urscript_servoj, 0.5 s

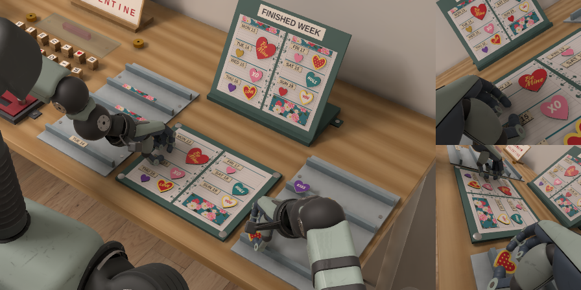R joints 138 88 53 130 56 -18 -64, 370 -239 27, -20 32 -93, 84 54 0, 16, tips 13 17 90, 14 56 92, 6 37 58, -8 34 52. L joints 122 26 53 123 34 29 -2, 486 17 1, 6 -38 -92, -99 9 -11, 6, tips 14 -26 90, 15 -54 92, 5 -36 62, -8 -34 55. Torso joints 549. Base. Camera -338 -545 1011, 63 34 -70, 47 -88 0
servoj([2.4084, 1.5432, 0.9315, 2.2755, 0.9689, -0.3109, -1.1184]) # right
rq_move(204) # right
set_thumb([0.013, 0.017, 0.090]) # right
set_index([0.014, 0.056, 0.092]) # right
set_middle([0.006, 0.037, 0.058]) # right
set_ring([-0.008, 0.034, 0.052]) # right
servoj([2.1249, 0.4583, 0.9326, 2.1436, 0.5890, 0.5114, -0.0294]) # left
rq_move(236) # left
set_thumb([0.014, -0.026, 0.090]) # left
set_index([0.015, -0.054, 0.092]) # left
set_middle([0.005, -0.036, 0.062]) # left
set_ring([-0.008, -0.034, 0.055]) # left
set_torso([0.549])
set_base([0.000, 0.000, 0.0000])

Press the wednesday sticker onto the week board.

servoj([2.3437, 1.3553, 0.9047, 2.1807, 0.8113, -0.2963, -1.0511]) # right
rq_move(213) # right
set_thumb([0.013, 0.018, 0.090]) # right
set_index([0.014, 0.053, 0.091]) # right
servoj([2.1992, 0.5542, 0.9336, 2.1970, 0.6100, 0.4347, -0.0506]) # left
rq_move(225) # left
set_thumb([0.014, -0.023, 0.091]) # left
set_index([0.015, -0.055, 0.091]) # left
set_middle([0.005, -0.036, 0.061]) # left
set_base([0.000, 0.000, -0.0003])
